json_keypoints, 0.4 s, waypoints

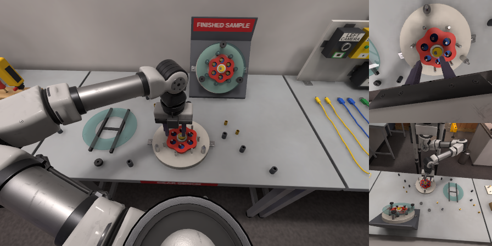R 586 51 85, 0 0 -100, 0 -100 0, 45. Base. Head 3 50. Camera 247 3 548, 64 3 -77, 5 -100 0
{"arm": {"points": [586.7, 50.6, 205.3, 586.1, 82.9, 85.3, 586.3, 18.1, 85.3]}, "base": [0.0, 0.0, 0.000], "head": [0.046, 0.879]}

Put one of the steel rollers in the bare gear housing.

{"arm": {"points": [508.2, 195.0, 201.5, 507.2, 221.8, 81.4, 507.4, 168.0, 81.5]}, "base": [-0.1, 0.2, 0.000]}
